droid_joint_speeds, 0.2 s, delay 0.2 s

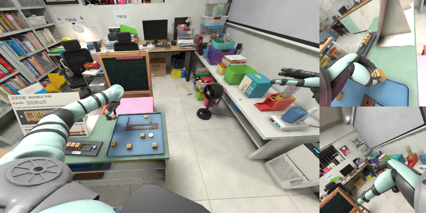R joints 34 56 0 130 63 -69 135, 511 -205 470, 51 85 -16, 86 -51 -3, 81, tips 13 -10 103, 18 89 104, 3 90 105. L joints 42 63 -42 73 114 -138 -129, 439 506 93, 21 14 -97, 94 -31 16, 18, tips 13 -23 104, 18 -54 106, 3 -55 105. Torso joints 290. Base. Camera 115 30 641, 66 26 -70, 35 -94 -3

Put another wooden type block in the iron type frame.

[0.01, 0.00, -0.01, -0.01, 0.00, 0.00, 0.00, 0.00, 0.000, 0.000, 0.000, 0.000, 0.000, 0.000, 0.000, 0.000, 0.000, -0.85, 0.73, 0.32, 0.66, 0.09, 0.79, 0.31, 0.96, 0.000, 0.000, 0.000, 0.000, 0.000, 0.000, 0.000, 0.000, 0.000, 0.000, 0.000, 0.000, 0.00]
